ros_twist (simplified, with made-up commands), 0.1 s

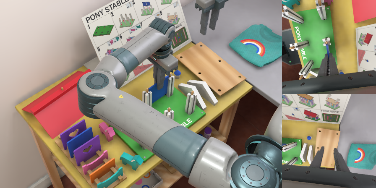R 599 -314 913, 0 0 -100, -13 -99 0, 37. L 578 -20 839, 0 0 -100, 100 -7 0, 4. Base. Camera -26 666 1908, 45 -44 -78, -70 -71 0

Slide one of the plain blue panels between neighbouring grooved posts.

right_twist: {linear: {x: 0.000, y: 0.000, z: 0.000}, angular: {x: 0.00, y: 0.00, z: 0.00}}
right_gripper: {position: 0.037}
left_twist: {linear: {x: -0.004, y: -0.003, z: -0.007}, angular: {x: 0.00, y: 0.00, z: 0.00}}
left_gripper: {position: 0.000}
cmd_vel: {linear: {x: 0.000, y: 0.000}, angular: {z: 0.00}}
